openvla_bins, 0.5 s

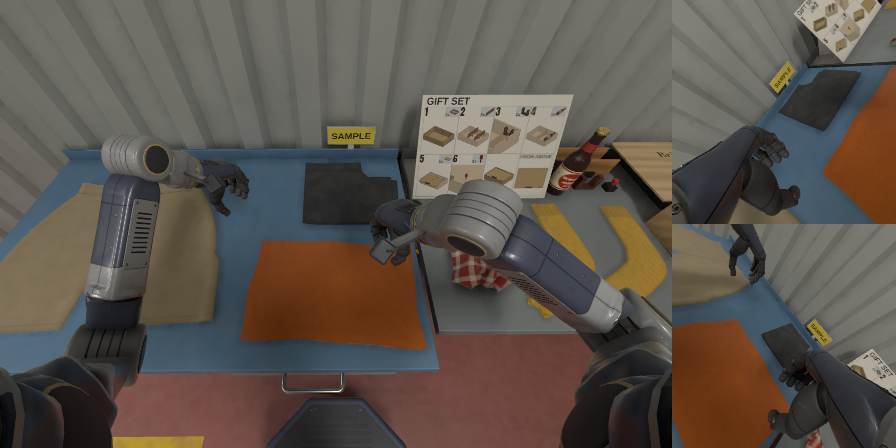R 96 44 540, 0 61 79, -41 -72 56, 42, tips 15 19 124, 21 76 126, 4 76 125, -12 76 122, -27 78 109. L -230 -49 651, 0 61 79, -42 72 -55, 42, tips 15 -19 124, 21 -76 126, 4 -76 125, -12 -76 122, -27 -78 109. Base. Head 0 53. Camera 1508, 0 -61 -80

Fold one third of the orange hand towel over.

62 159 132 129 88 77 111 128 125 128 128 128 128 128 127 128 128 128 128 128 128 128 140 148 150 128 167 181 111 128 130 128 128 128 128 128 129 128 128 128 128 128 128 128 128 128 128 128 128
